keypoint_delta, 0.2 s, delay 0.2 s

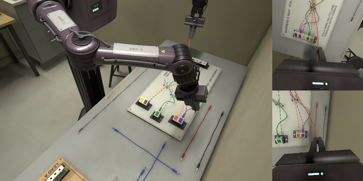R 241 592 449, 40 92 1, 84 -36 -41, 6. L 336 592 1001, -6 99 -16, -93 0 37, 6. Base. Camera 772, -1 74 68, 100 1 0

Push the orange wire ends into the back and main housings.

R498501500505498497495502502 L499499499505500498493500503 B500500500
